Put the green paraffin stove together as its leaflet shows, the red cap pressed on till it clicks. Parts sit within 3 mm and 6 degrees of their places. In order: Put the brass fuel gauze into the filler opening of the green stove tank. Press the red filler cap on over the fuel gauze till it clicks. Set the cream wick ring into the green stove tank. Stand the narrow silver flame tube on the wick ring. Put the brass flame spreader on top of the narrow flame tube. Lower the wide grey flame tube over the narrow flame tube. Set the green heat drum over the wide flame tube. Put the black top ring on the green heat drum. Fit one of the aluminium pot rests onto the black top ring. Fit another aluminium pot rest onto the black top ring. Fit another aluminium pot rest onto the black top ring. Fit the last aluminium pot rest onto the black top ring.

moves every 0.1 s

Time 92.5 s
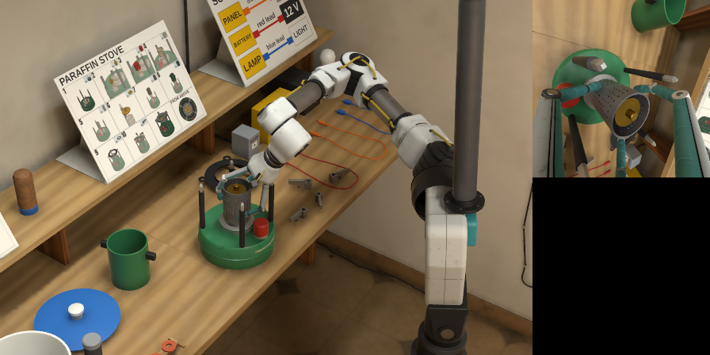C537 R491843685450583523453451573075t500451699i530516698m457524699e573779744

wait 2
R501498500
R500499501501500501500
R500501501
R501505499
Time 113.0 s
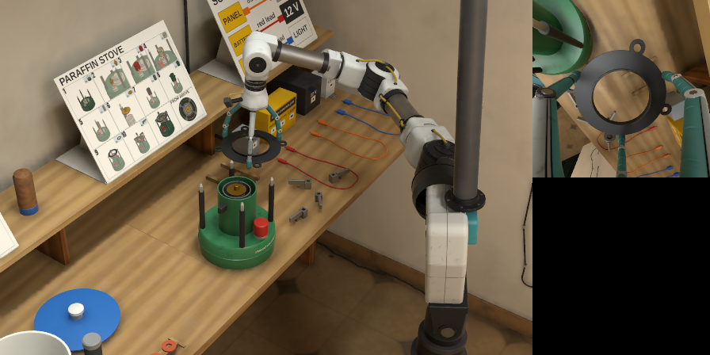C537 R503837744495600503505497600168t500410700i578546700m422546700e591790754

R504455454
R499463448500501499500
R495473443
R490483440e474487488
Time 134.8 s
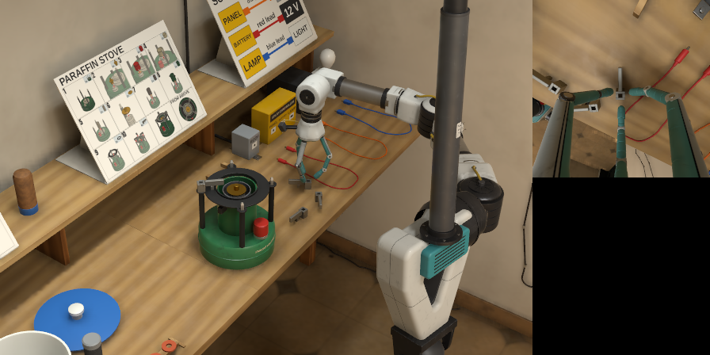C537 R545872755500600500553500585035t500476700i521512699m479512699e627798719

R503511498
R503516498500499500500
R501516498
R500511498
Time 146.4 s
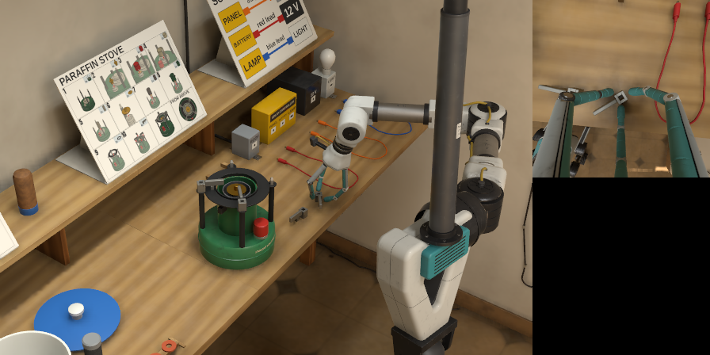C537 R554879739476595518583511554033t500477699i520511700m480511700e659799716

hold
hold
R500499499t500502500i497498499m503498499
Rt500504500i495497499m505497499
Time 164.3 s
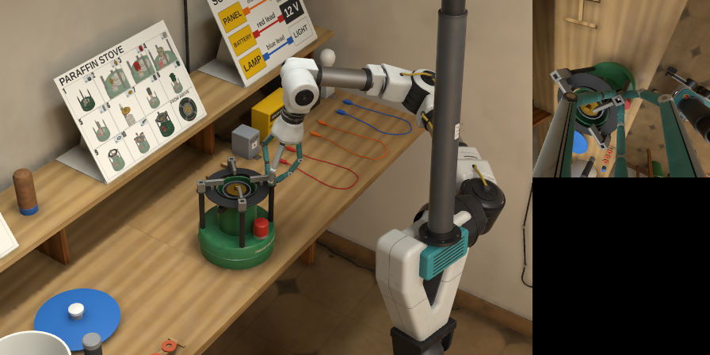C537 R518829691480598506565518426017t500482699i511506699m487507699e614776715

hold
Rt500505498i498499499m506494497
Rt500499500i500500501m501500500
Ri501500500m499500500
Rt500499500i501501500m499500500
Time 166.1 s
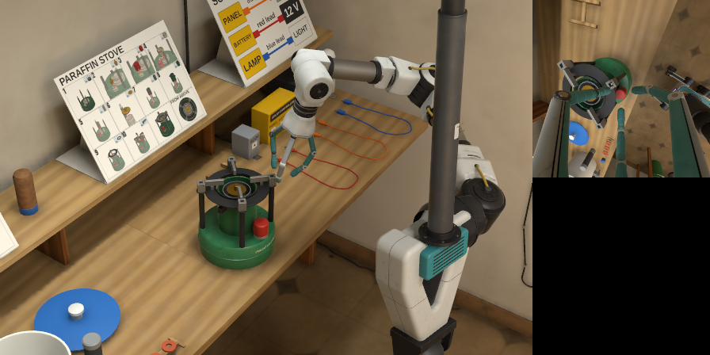C537 R525817683477597508565522427049t500469699i527515699m473515699e618770714

R538470456504500504500t500494500i506503500m494503500e522478496
R533472461503500503500
R526477467502500502500
R516485477501500501500i501501500
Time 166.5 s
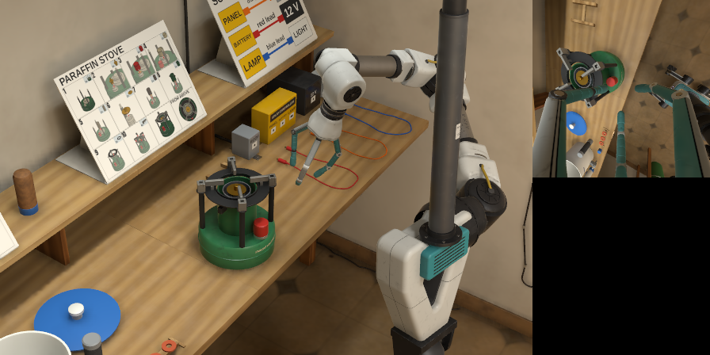C537 R536807669472595513563528428061t500463699i532518699m468518699e624762713

R507492487
R502496494
hold
hold
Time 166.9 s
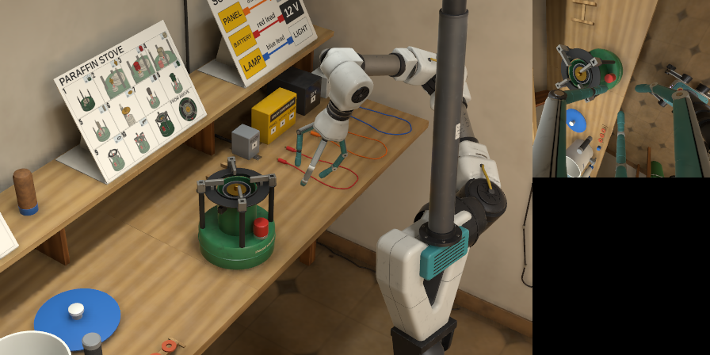C537 R538806666471595513563529428061t500463699i532518699m468518699e624760712

hold
hold
hold
hold
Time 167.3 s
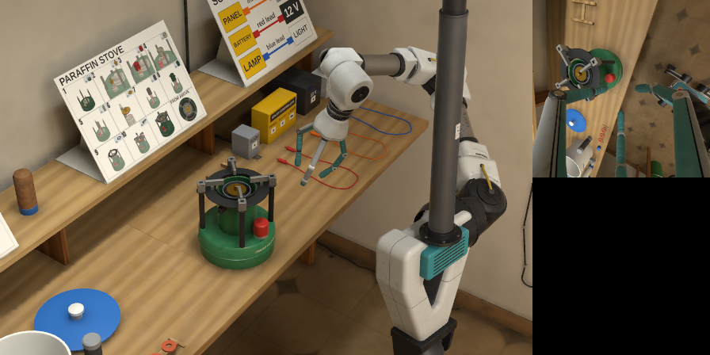C537 R538806666471595513563529428061t500463699i532518699m468518699e624760712

hold
hold
hold
hold
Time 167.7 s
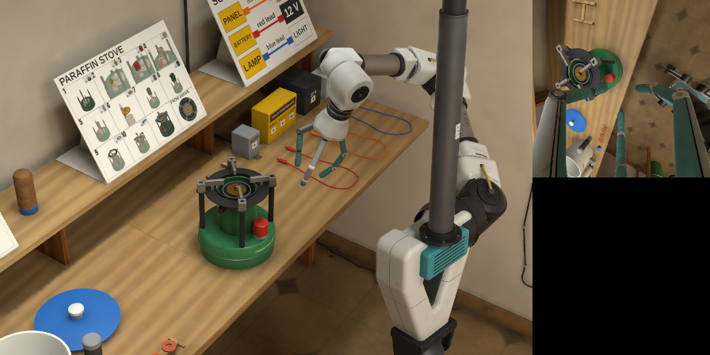C537 R538806666472595513563529428061t500463699i532518699m468518699e624760712

done
